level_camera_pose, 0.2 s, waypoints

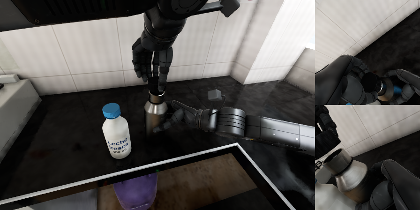R 1 315 323, -92 36 -17, -18 0 98, 64, tips 14 2 125, 21 80 125, 4 81 125, -13 82 122, -27 78 109. L 4 171 318, 0 100 -1, 31 0 -95, 42, tips 16 -18 124, 21 -76 125, 4 -74 125, -12 -68 122, -27 -71 109. Camera 407, 2 62 78, 100 -3 0
R500579331408536483482500598064t500500500i500500500m500500500r500500500l500500500 L501543330500600499531500405042t500500500i500500500m500500500r500500500l500500500

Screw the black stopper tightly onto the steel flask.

R500579331408536483482500598049t501531497i499483497m500491498r499496500 L501545329500600499531500405027t501478495i499513498m501510497
